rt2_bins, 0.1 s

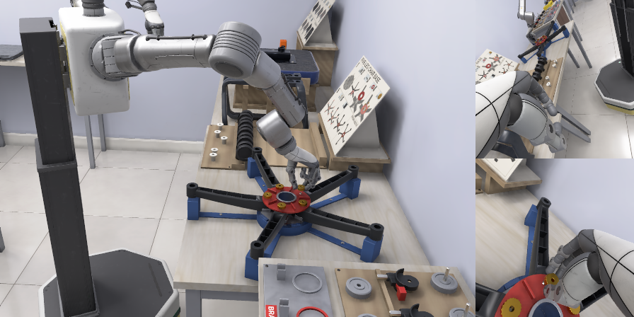R 570 -445 889, 0 0 -100, 97 -25 0, 17, tips 16 34 134, 26 66 136, 6 68 135, -11 47 60. L 365 579 1093, 0 0 -100, -17 99 0, 4, tips 17 -36 122, 19 -66 124, 7 -47 80, -11 -43 71. Base. Camera -116 -1516 1620, 36 81 -46, 92 -38 4

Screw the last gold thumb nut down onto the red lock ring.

0 129 129 126 128 128 128 250 128 128 128 128 128 128 128 128 128 128 128 128 128 128 128 128 128 128 246 128 128 128 128 128 128 128 128 128 128 128 128 128 128 128
